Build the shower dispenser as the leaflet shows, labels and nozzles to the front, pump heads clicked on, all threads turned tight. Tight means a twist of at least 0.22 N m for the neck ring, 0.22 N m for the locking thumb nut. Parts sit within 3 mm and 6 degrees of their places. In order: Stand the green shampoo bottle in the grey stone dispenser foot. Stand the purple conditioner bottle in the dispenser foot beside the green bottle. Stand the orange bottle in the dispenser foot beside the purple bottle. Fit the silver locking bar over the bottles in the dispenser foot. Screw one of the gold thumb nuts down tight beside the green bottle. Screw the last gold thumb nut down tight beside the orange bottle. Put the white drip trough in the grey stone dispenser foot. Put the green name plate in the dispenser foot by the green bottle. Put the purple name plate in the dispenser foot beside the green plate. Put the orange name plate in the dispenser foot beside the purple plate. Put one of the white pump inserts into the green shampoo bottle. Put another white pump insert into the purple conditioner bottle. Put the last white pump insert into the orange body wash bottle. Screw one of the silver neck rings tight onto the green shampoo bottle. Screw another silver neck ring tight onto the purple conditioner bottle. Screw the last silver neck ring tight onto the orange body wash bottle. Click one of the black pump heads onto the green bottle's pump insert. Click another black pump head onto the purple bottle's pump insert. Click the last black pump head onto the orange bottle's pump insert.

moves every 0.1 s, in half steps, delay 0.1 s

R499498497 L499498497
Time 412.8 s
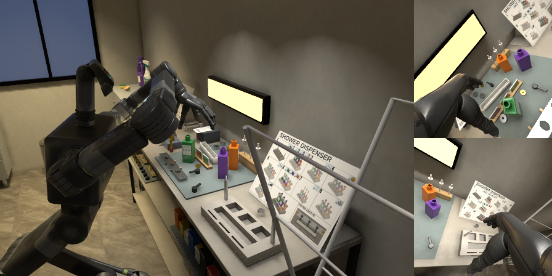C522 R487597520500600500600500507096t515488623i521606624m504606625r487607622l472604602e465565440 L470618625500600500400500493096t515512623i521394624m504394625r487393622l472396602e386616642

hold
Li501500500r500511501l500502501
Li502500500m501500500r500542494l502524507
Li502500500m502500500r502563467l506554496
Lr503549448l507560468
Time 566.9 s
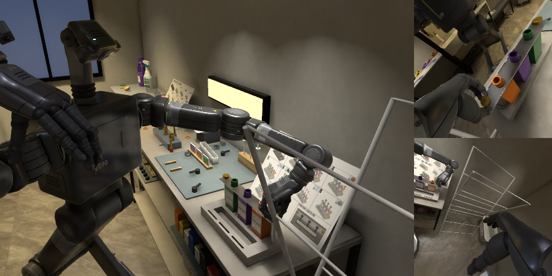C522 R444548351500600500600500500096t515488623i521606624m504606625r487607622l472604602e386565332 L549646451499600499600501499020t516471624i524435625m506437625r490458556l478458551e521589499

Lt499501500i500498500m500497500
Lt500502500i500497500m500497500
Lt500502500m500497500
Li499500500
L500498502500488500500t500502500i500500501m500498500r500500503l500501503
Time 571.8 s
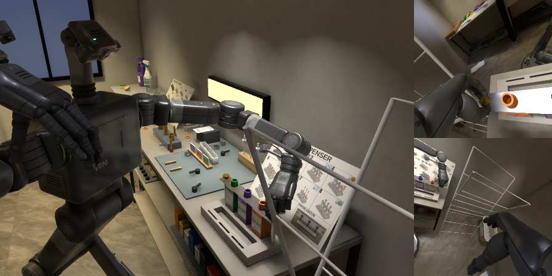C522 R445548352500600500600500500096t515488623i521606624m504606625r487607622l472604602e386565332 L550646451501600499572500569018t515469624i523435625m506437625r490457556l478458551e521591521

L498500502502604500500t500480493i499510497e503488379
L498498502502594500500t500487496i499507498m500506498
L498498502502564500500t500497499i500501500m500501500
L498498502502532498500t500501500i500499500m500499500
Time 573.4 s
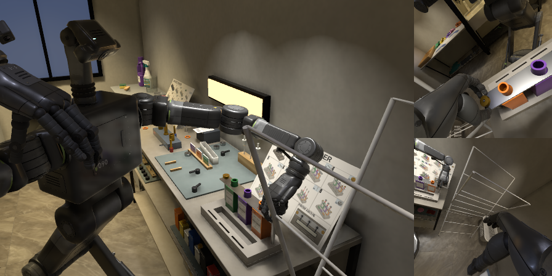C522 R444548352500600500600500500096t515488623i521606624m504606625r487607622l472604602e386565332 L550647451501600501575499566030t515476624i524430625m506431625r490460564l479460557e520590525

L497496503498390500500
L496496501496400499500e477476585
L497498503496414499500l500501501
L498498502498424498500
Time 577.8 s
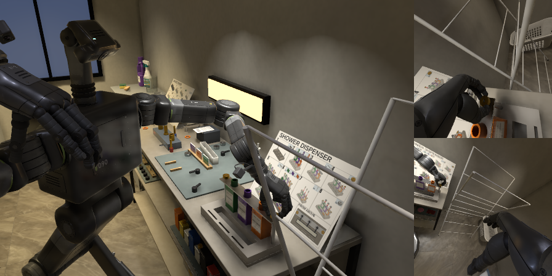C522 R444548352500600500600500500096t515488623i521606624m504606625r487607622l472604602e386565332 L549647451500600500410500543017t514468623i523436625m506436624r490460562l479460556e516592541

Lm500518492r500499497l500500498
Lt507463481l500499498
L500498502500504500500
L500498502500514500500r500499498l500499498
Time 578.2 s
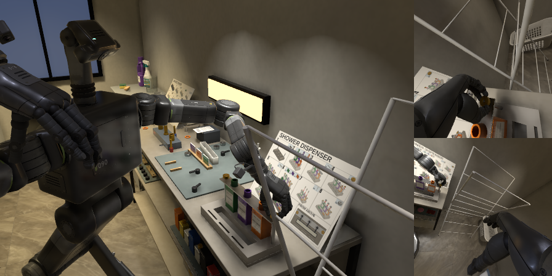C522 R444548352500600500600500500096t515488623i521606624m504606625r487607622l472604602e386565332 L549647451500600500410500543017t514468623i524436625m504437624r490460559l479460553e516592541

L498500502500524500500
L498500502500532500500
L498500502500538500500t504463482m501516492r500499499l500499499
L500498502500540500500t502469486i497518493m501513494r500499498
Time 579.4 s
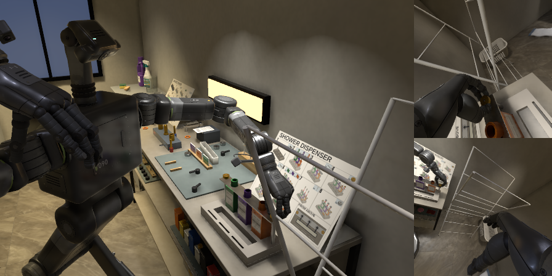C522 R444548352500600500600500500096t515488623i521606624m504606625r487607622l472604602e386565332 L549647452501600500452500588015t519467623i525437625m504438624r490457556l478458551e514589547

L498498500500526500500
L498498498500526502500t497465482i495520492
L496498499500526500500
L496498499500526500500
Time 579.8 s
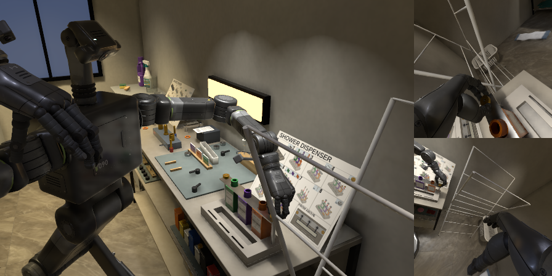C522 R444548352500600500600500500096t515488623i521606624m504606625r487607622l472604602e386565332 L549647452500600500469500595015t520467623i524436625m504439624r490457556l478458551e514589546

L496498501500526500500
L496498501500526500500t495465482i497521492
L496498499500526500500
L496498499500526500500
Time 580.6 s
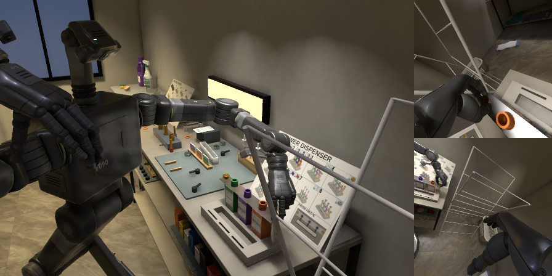C522 R445548352500600500600500500096t515488623i521606624m504606625r487607622l472604602e386565332 L549647452500600500498500600014t520467623i524436625m504439624r490457556l478458551e515591544

Lt492466482i496520492
Lt496480492i497511496m501509496
L494498499t500498500i499501500m500501500
Lt500501500i500499500m500499500
Lt500501500i500499500m500498500
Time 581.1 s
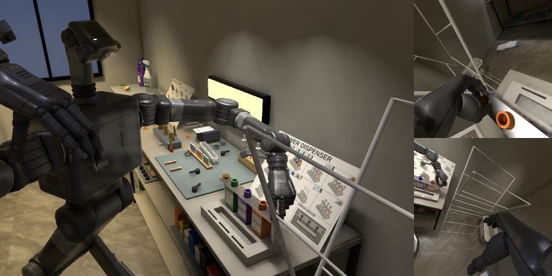C522 R445548352500600500600500500096t515488623i521606624m504606625r487607622l472604602e386565332 L549647452501600499499501600017t520469624i525435625m503439624r490457556l478458551e515591544

Lt499501500i500498500m500498500
Lt499501500i500497500m500498500
Lt497506500i500496500m501495500r500502502l500501501
Lt496507500i499498500m502493500r500502506l501502505
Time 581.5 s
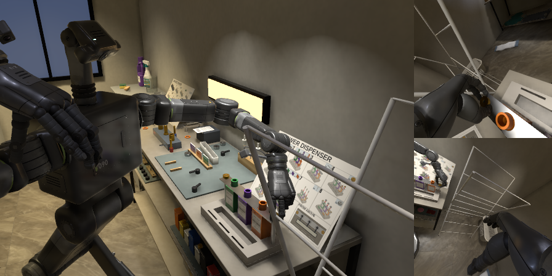C522 R444548352500600500600500500096t515488623i521606624m504606625r487607622l472604602e386565332 L549647451500600500499500600024t519472624i525432625m503434624r490458556l478458551e515591544

Lt496505500i499499500m503494500r500501505l500501504
Lm502499501r500500503l501502504
Lt499500501r500500504l501502503
Lr500499503l501501503
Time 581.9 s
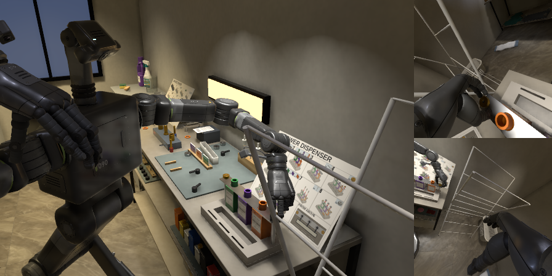C522 R444548352500600500600500500096t515488623i521606624m504606625r487607622l472604602e386565332 L549647451500600500499500600032t515477624i524431625m506430625r490459562l479461557e515591544

Lr500500502
Lr500500502l500500501
Ll500500501
L501488504t500499500
L502466508500498500500r500501501
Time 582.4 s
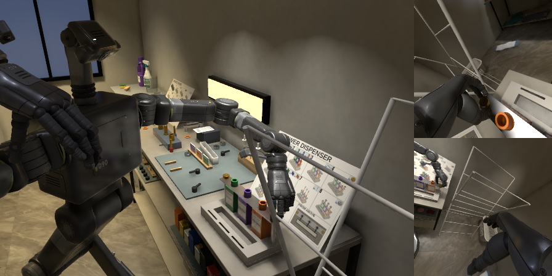C522 R444548352500600500600500500096t515488623i521606624m504606625r487607622l472604602e386565332 L549647452500600500499500600031t515476625i524431625m506430625r490459565l479461559e515591544

L510458518500492500500t500498500
L522474538500484498500t500493498i499502500m500503499r499500500e490478529
L532490555500478498500t500497500i500501501m500502500
L535496560500476498500t500497500i500504500m500505500
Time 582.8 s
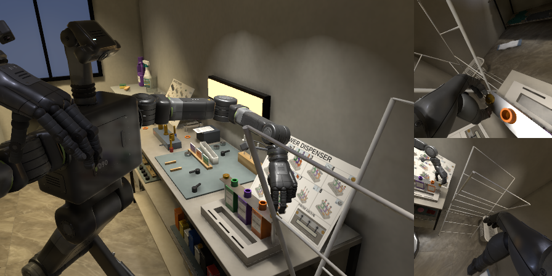C522 R444548352500600500600500500096t515488623i521606624m504606625r487607622l472604602e386565332 L552641457501600500491500600025t515472624i523432625m506432625r490460566l479461559e513587549

L534498556500478498500t500498500i500505500
L531498549499480496500t500498500i500502500m500501500
L522500536500484498500t501489497i499505498m500504498r500500498l500499499
L508500517t499500500i500502500m500501500r501500500l500500501
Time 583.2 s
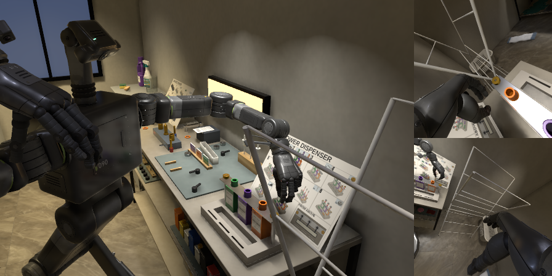C522 R444548352500600500600500500096t515488623i521606624m504606625r487607622l472604602e386565332 L559640468503600500475501597019t516469624i524436625m506435625r490460566l479461559e510587555

Lt500498500i500502500m500502500l500500501
L500498500t501491497i500505499m500505498r500500499l501500499
Lt500501500i501500500m501500500r500500501l501500500
Lt499505501m500499501 B499500503
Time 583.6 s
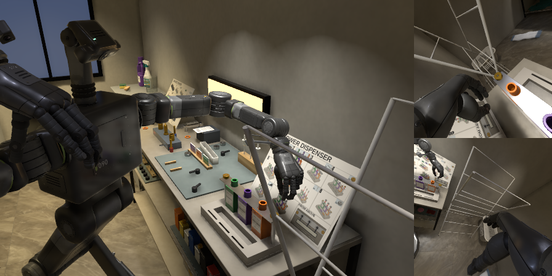C522 R444548352500600500600500500096t515488623i521606624m504606625r487607622l472604602e386565332 L560641469503600500474501596006t516461622i523441624m506440623r490460565l479461559e509587556

Li500497501r500500501l500500501 B495499511
B489497524
B483496538
B477495550
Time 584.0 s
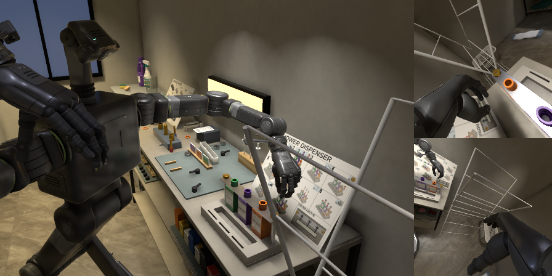C522 R448548354500600500600500505096t515488623i521606624m504606625r487607622l472604602e390565331 L557641477502600500469501595016t515468624i524438625m506438625r490460566l479461560e499587563

B473494559
B470492566
B468491571
B467491575
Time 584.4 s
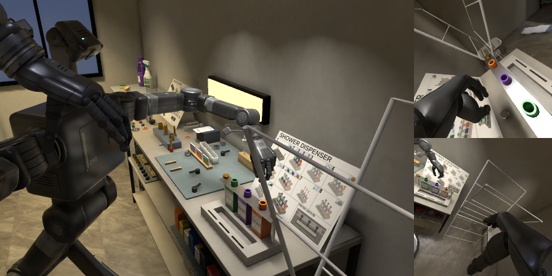C522 R454547366500600500597500523096t515488623i521606624m504606625r487607622l472604602e404565332 L539641507503600500452501588016t515469624i524438625m506438625r490460566l479461560e464587581

B468492573
B469492570
B472492563
B475494555
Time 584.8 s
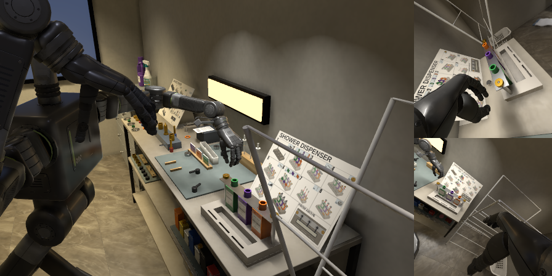C522 R460548380500600500590500544096t515488623i521606624m504606625r487607622l472604602e419565336 L512640536503600501434501575016t515469624i524438625m506438625r490460566l479461560e424587592

B480495544
B485496532
B491498520
L504500500500500500500
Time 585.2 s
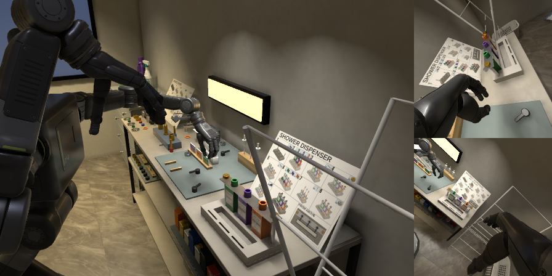C522 R462548388500600500584500555096t515488623i521606624m504606625r487607622l472604602e425565339 L494640550503600501425501566016t515469624i524438625m506438625r490460566l479461560e404587594

hold
hold
L499500502
hold
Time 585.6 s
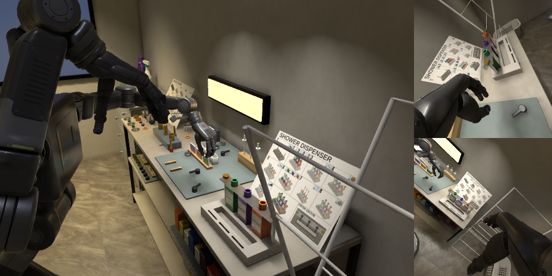C522 R463548389500600500583500555096t515488623i521606624m504606625r487607622l472604602e425565339 L494641550503600501425501566016t515469624i524438625m506438625r490460566l479461560e404587594

hold
hold
hold
L499504523500492500500
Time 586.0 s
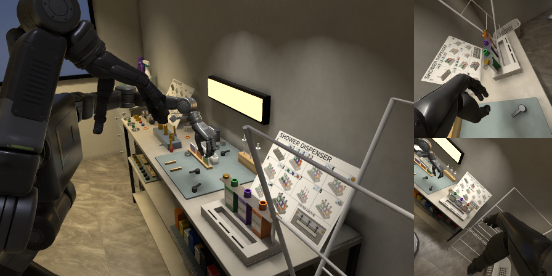C522 R463548389500600500583500555096t515488623i521606624m504606625r487607622l472604602e425565339 L494640550503600501425501566016t515469624i524438625m506438625r490460566l479461560e404587594

L498512549501482498500
L496518574500474496500
L497520589500470496500
L497524600500466496500
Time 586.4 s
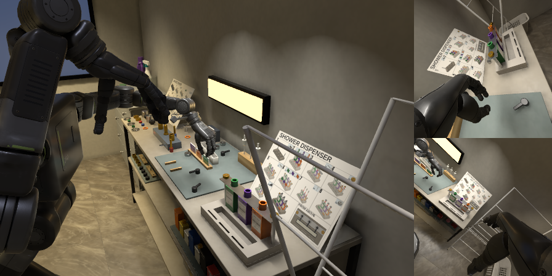C522 R463548389500600500583500555096t515488623i521606624m504606625r487607622l472604602e425565339 L494644562504600502416503554016t515469624i524438625m506438625r490460566l479461560e398587597

L497524600500464496500
L497526600500464496500
L498524598500464496500
L498524598498464495500e485496505
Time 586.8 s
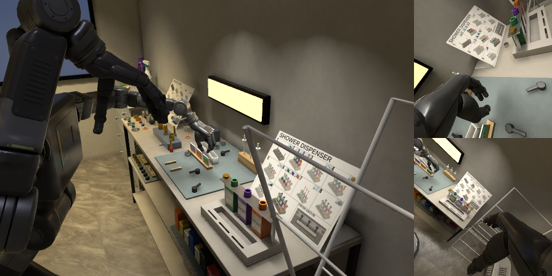C522 R463548389500600500583500555096t515488623i521606624m504606625r487607622l472604602e425565339 L493649583507600502405506531016t515469624i524438625m506438625r490460566l479461560e392588598

L498524598498466495500
L498522598500466496500
L497524600500464496500
L498524598498464495500
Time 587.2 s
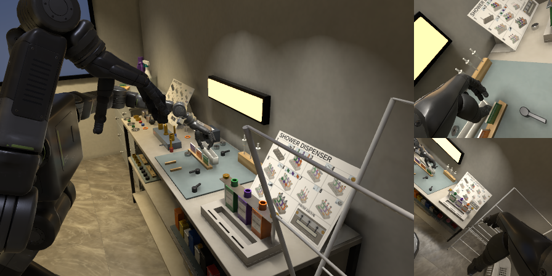C522 R463548389500600500583500555096t515488623i521606624m504606625r487607622l472604602e425565339 L493655604509600503401509505016t515469624i524438625m506438625r490460566l479461560e390589599

L498524598498464495500
L498524596500466496500
L499524590500468496500
L498524570500474496500
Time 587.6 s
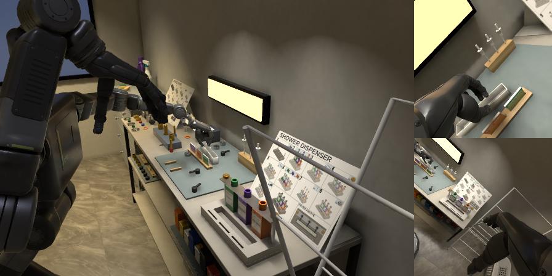C522 R463548389500600500583500555096t515488623i521606624m504606625r487607622l472604602e425565339 L493660625511599503403512480016t515469624i524438625m506438625r490460566l479461560e393592597

L499524545500482496500
L500514522
L500504506
hold
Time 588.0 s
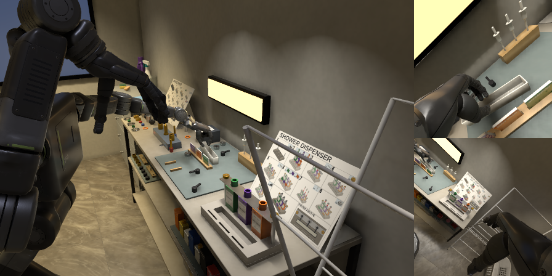C522 R463548389500600500583500555096t515488623i521606624m504606625r487607622l472604602e425565339 L493664634513599504406514469016t515469624i524438625m506438625r490460566l479461560e396595596

hold
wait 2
L501496496
hold
hold
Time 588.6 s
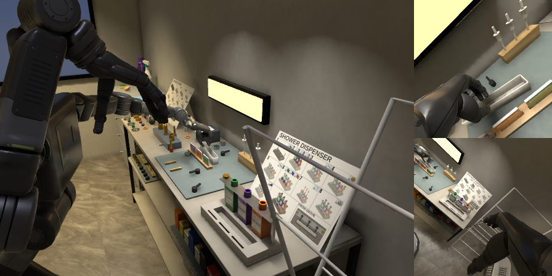C522 R463548389500600500583500555096t515488623i521606624m504606625r487607622l472604602e425565339 L493664634513599504406514469016t515469624i524438625m506438625r490460566l479461560e396595596

hold
L499514497
L499532497
L499538497e514514493
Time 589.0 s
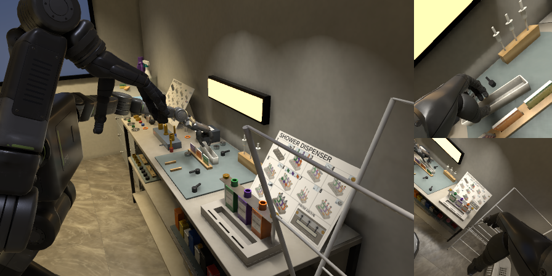C522 R463548389500600500583500555096t515488623i521606624m504606625r487607622l472604602e425565339 L493666634513599504406514469016t515469624i524438625m506438625r490460566l479461560e397597595

L499532497500498500500
L498518499
L499506497
hold
